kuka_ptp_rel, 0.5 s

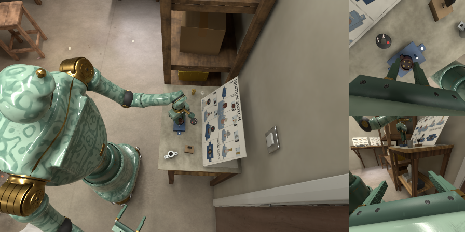R joints 4 20 6 49 146 -110 78, 336 -251 747, 32 94 -7, 94 -30 18, 110. L joints 27 9 0 93 143 138 -92, 491 267 857, 11 -11 -99, -68 -73 1, 35. Torso joints 368. Base. Camera 520 -196 1939, -5 41 -91, 99 17 2

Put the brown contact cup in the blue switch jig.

L: PTP_REL {A1 -0.58, A2 -1.18, A3 1.01, A4 -1.09, A5 0.24, A6 -2.54, A7 0.37}
L: GRIP(0.2)
